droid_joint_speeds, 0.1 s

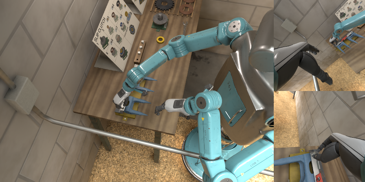R joints 52 24 -51 68 42 -55 13, 609 -173 949, 0 0 -100, 94 34 0, 2, tips 15 35 124, 16 59 126, 7 45 62. L joints 82 24 -50 122 64 -108 55, 408 60 1263, 0 0 -100, -90 43 0, 96, tips 15 12 123, 21 -106 124, 4 -107 125. Torso joints 429. Base. Camera 584 468 2256, -5 -48 -88, -98 18 -5

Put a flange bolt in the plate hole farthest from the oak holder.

[-0.02, -0.01, -0.01, -0.03, -0.01, 0.04, 0.00, 1.00, 0.000, 0.000, 0.000, 0.000, 0.000, 0.000, 0.000, 0.000, 0.000, 0.00, 0.00, 0.00, 0.00, 0.00, 0.00, 0.00, 0.00, 0.000, 0.000, 0.000, 0.000, 0.000, 0.000, 0.000, 0.000, 0.000, 0.000, 0.000, 0.000, 0.00]
